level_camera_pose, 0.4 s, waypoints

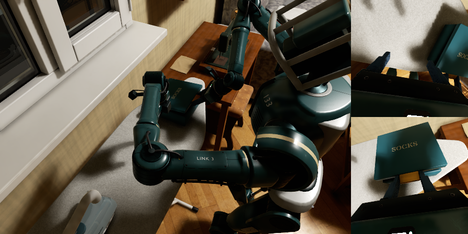R 92 786 824, -60 74 31, 46 -1 89, 50. L -63 735 653, 3 100 9, 38 -9 92, 98. Base. Camera 1762, 0 74 67, 100 0 0
R523697456440574531546499589050 L484684413503600509538491592098 B500500500

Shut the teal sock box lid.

R524703456445578529545499589048
